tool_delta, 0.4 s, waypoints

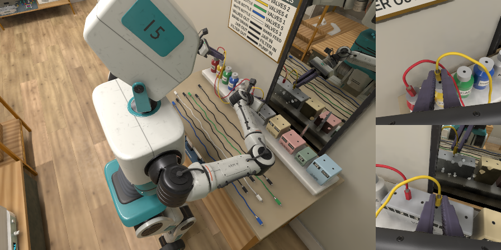R 373 805 805, 63 57 53, 65 0 -76, 13. L 197 765 1133, 81 57 15, 18 0 -98, 13. Base. Camera 942, 0 78 63, 100 1 0

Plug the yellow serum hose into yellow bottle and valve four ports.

R500500500500499500487 L500500499499499500487 B500500500
